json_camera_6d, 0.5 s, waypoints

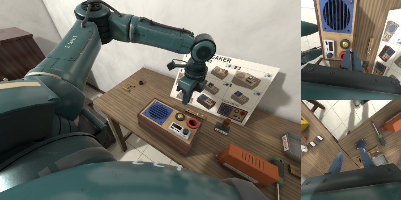R 531 254 110, 0 70 71, -52 -61 60, 49. L 145 2 468, 1 71 71, 70 -51 50, 8. Base. Head 37 45. Camera 1320, 0 -71 -71
{"right": {"position": [0.531, 0.254, 0.110], "rotation": [-0.854, 0.372, -0.365, -0.521, -0.608, 0.599], "gripper": 0.049}, "left": {"position": [0.145, 0.002, 0.468], "rotation": [-0.710, -0.496, 0.500, 0.704, -0.505, 0.499], "gripper": 0.008}, "base": [0.000, 0.000, 0.000], "head": [0.651, 0.786]}

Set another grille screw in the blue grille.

{"right": {"position": [0.531, 0.254, 0.110], "rotation": [-0.853, 0.372, -0.365, -0.521, -0.608, 0.599], "gripper": 0.049}, "left": {"position": [0.106, 0.015, 0.453], "rotation": [-0.758, -0.459, 0.463, 0.652, -0.540, 0.533], "gripper": 0.000}, "base": [0.000, 0.000, 0.000], "head": [0.650, 0.786]}
